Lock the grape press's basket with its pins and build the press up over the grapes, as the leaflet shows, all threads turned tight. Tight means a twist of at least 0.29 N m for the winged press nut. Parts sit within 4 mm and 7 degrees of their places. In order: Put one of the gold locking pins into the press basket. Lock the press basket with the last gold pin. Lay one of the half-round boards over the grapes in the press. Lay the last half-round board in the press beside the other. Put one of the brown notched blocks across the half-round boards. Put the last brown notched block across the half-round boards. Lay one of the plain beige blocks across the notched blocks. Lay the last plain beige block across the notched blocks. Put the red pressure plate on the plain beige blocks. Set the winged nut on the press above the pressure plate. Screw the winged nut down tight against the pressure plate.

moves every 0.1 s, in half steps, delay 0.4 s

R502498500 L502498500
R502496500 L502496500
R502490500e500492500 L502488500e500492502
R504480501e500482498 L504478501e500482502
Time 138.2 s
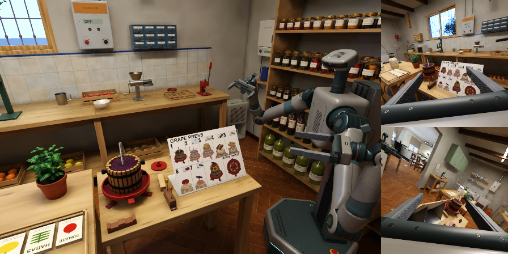C523 R573589582447507416419465548128e642660656 L595596431415507552552495586128e649675404

R504468501e500470498 L504466501e500470502
R504456501e500458498 L504456501e500458502
R502444500e498448500 L502446500e498448500
R502434500e496438501 L502436500e497438493
R502432502e493436503 L502432500e498436491
R503436503e496440501 L503436503e497438493
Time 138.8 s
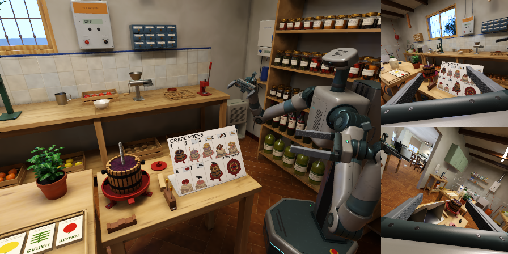C523 R573586582447507416419465548128e642658656 L595593431415507552552495585128e649673403

R503442503e498444500 L503440503e498444498
R504444501e500446500 L503442503e498446502
R502442500e500446500 L502442500e500446502
R502442500e498444500 L502440500e500444502
R502444500e500446498 L502444500e499446504
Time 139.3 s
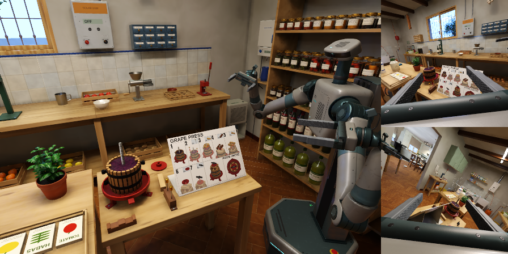C523 R573575582447507416419465548128e641646657 L595583431415507552552495586128e648661402

R502442500e500446498 L504442501e500446502
R504440501e498444498 L504442501e500444502
R504442501e500444498 L504442501e500444502
R504442501e500444500 L502440500e500444502
R502442500e500444500 L502440500e498444502
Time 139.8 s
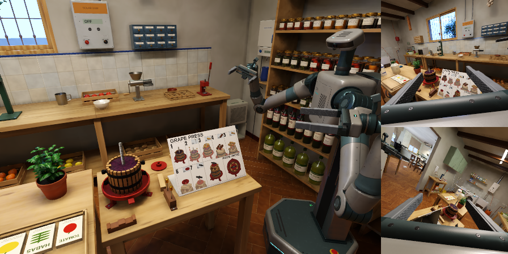C523 R573563582447507416419465548128e641634657 L595570431415507552552495585128e648649402

R502442502e500444498 L502442500e500446502
R502442502e500446498 L504442501e500446502
R504442501e500446498 L504444501e499446504
R504440501e498444500 L503440503e498444502
R504442501e500444500 L503442503e498444502
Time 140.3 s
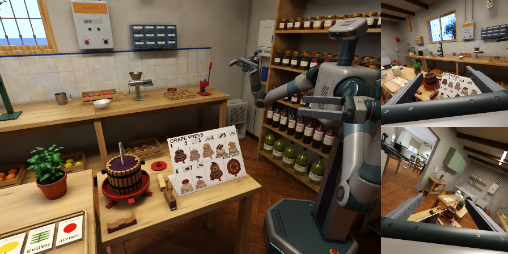C523 R573552582447507416419465548128e641623657 L595560431415507552552495585128e648637402

R504442501e500444500 L502442500e500444500
R502444500e500446498 L502444500e500446502
R504442501e498446498 L502442500e500444500
R502442500e498446498 L504442501e498446502
R503444503e500448498 L504444501e500448502
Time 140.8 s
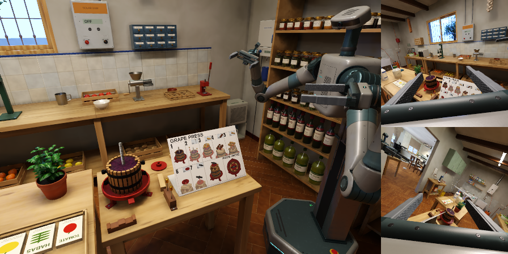C523 R573539582447507416419465548128e641611657 L595547431415507552552495585128e648626402

R503452503e505452497 L504450501e500454508
R504462501e509460496 L503460503e501462515
R504472501e507472497 L503472503e501474513
hold
L502492500
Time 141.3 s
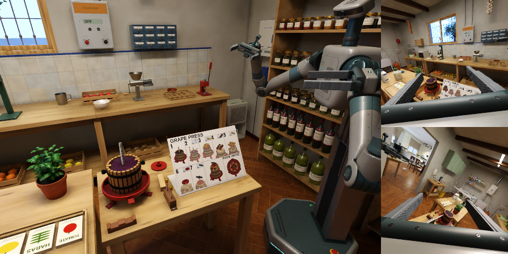C523 R573529582447507416419465548128e641600657 L595537431415507552552495585128e648615402

hold
R502496500
hold
hold
hold
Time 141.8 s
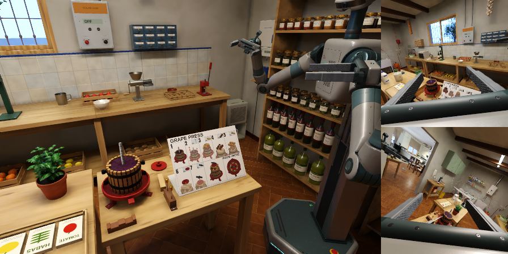C523 R573523582447507416419465548128e642594656 L595531431415507552552495586128e649610404

B500503499
B500509497
B500516494
B501523492
B501530491
B501536489
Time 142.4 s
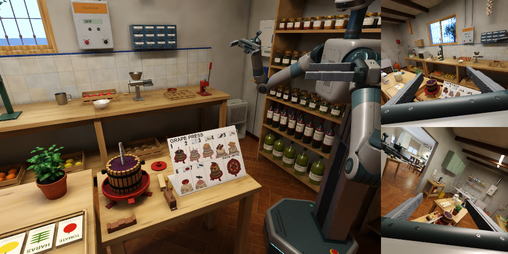C523 R573523582447507416419465548128e642594656 L595530431415507552552495585128e649609403

B501542486
B502547484
B502553483
B503557481
B503561480
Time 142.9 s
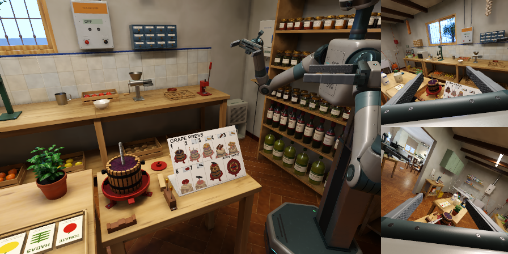C523 R572523572444507417421465551128e644594645 L589530421417507555554495584128e642609393

B503565479
B503568478
B503571476
B503573476
B503574475
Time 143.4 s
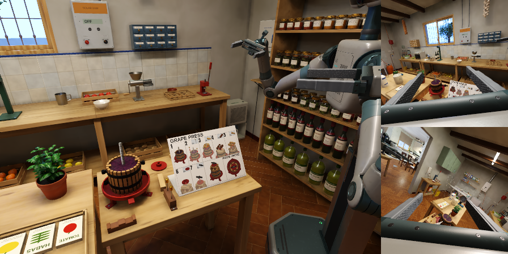C523 R569523552439507421425465556128e645594622 L576530400420507560560495580128e628609370

B503575475
B503575475
B503575476
B504573476
B504571476
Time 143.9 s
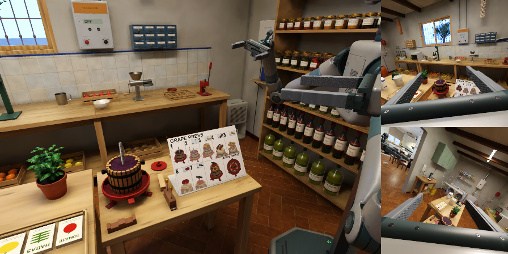C523 R564523530433507427429465562128e645594591 L559530378425507566566495575128e606609341

B503569477
B502566478
B502563479
B503558481
B503554483
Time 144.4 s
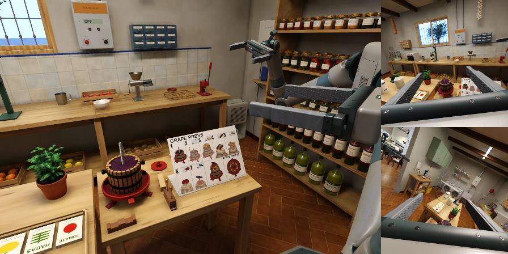C523 R555523502426507433436465568128e642594559 L535530352432507573573494568128e581609313

B502548484
B501543485
B501537487
B501532490
B501525492
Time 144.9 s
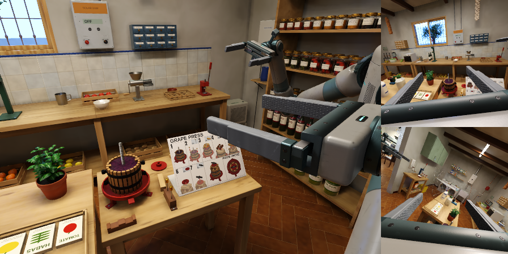C523 R546523483421507439441465572128e638594532 L516530334438507578578494563128e559609292

B500518494
B500511496
B501505498
B505503497
B511506493
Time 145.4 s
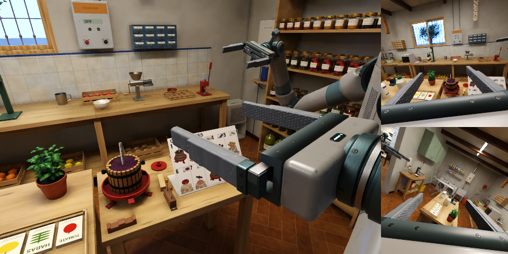C523 R541523473419507442443465575128e634594517 L505530325441507580580494560128e545609280

B520511486
B529516481
B537520476
B544523471
B550526467
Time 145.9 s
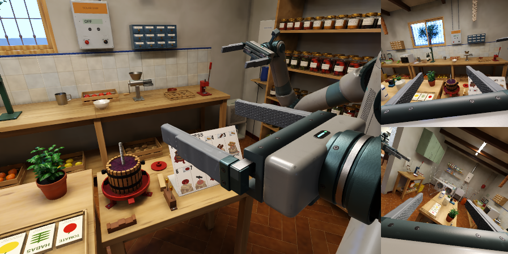C523 R541523474418507444445465576128e633594515 L501530327442507581581495558128e540609280

B555528464
B558530461
B561530458
B563531458
B564532458
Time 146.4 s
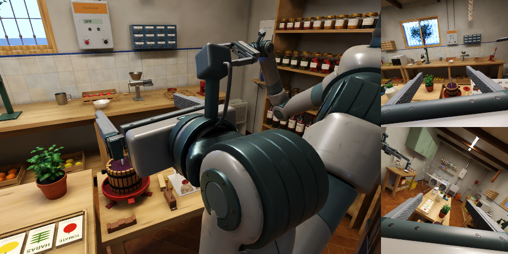C523 R525523486413507452453465581128e623594517 L472530344451507587587495550128e509609292

B562532459
B560530460
B556528462
B552527465
B546524469
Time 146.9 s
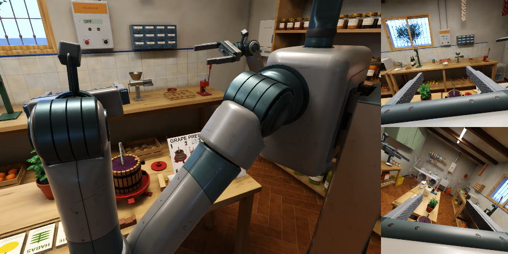C523 R508523507406507466465465587128e610594523 L434530375464507593593494536128e464609317

B539521474
B531517479
B524513484
B516508489
hold
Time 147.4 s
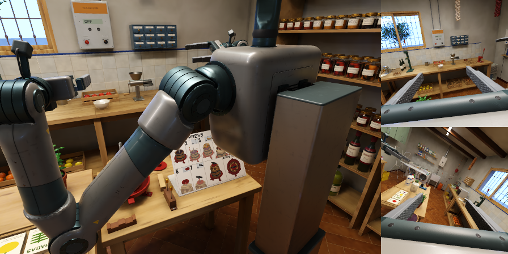C523 R496523527403507478477465591128e599594530 L405530405476507597597494524128e426609345

hold
hold
hold
hold
hold
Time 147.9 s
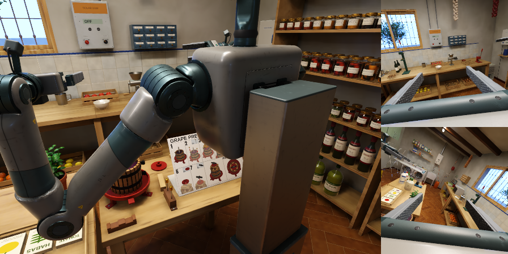C523 R492523534402507482481465592128e595594534 L397530416481507598598494520128e413609357

hold
hold
hold
hold
hold
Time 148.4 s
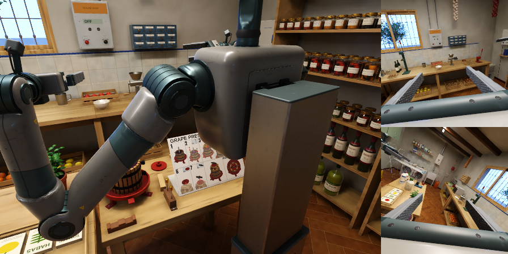C523 R493523534402507482481465592128e595594533 L397530416480507598598494520128e413609357

hold
L515516507494510499460e512506480
L529536517488518499460e525510462
L543556528482530498460e531514462
L552570534478536499460e527514471
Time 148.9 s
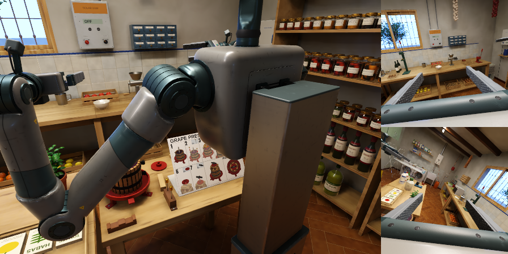C523 R493523534402507482481465592128e595594533 L397530415480507598598495520128e413609357

L557576537475540501461e529508459
L559582537473542502500e526504456
L559582537473542502500e518500465
L560582535474542505500e509500479
L560582535474542507500e505490466
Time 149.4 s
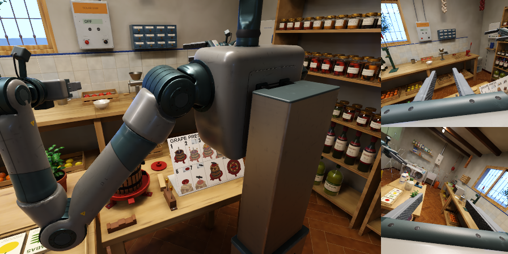C523 R493523533402507482481465592128e595594533 L403538419494516599600495507049e417611352

L558584533474542509500e500484461
L559584531476542509500e496482472
L557584531475542511500e486484487
L557584531477542513500e480472479
L557586531476542515500e472462478
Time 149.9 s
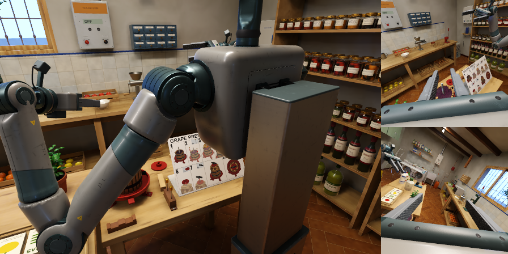C523 R493523534402507482481465592128e595594533 L415557428524536590597496476035e421612345

L557586531478542516500e470466489
L557586529478540518500e467474511
L555588528479540520500
L555588528479540520500
L555590530481540522500e453466529
